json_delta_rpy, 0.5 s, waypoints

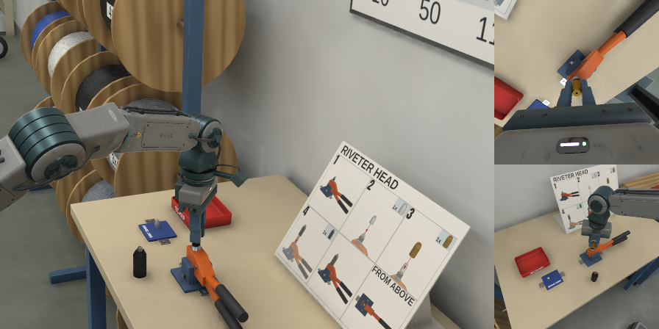R 698 -84 960, 0 0 -100, -84 -54 0, 17. Camera -161 -1103 1703, 64 66 -40, 73 -68 6

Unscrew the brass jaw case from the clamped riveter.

{"arm": {"position": {"x": -0.4, "y": 2.2, "z": 0.1}, "rotation": {"roll": 0.1, "pitch": 0.2, "yaw": 13.2}, "grip": 0.00}}
